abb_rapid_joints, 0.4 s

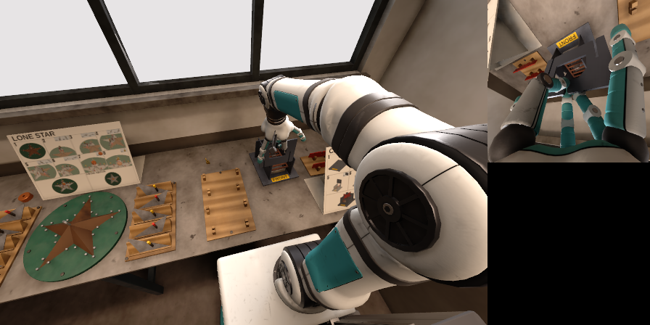R joints 2 -8 121 -16 57 -4, 480 -77 266, 18 -25 -95, 97 18 14, 0, tips 0 -11 144, 93 -31 144, 5 3 149, -6 2 149, -89 -29 145. Torso joints 628. Base. Camera 16 169 750, 63 -15 -76, -23 -97 0
MoveAbsJ [2.5,-8.3,121.5,-16.4,56.7,-3.8], vmax, fine, tool0;
g_MoveTo 0.0;
Set_thumb [0.0,-11.1,144.5];
Set_index [93.1,-30.5,143.8];
Set_middle [5.0,2.7,149.2];
Set_ring [-5.6,1.8,148.7];
Set_little [-89.5,-28.9,144.7];
Set_torso [627.5];
Set_base [0.0,0.0,0.0];

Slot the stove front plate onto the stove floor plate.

MoveAbsJ [8.1,-3.0,116.8,-15.5,53.5,-10.4], vmax, fine, tool0;
g_MoveTo 18.5;
Set_thumb [0.0,8.7,130.6];
Set_index [92.8,-30.5,144.0];
Set_middle [-12.6,-17.2,131.6];
Set_ring [12.1,-17.4,130.3];
Set_little [-89.1,-28.8,144.9];
Set_base [-0.1,0.0,0.0];
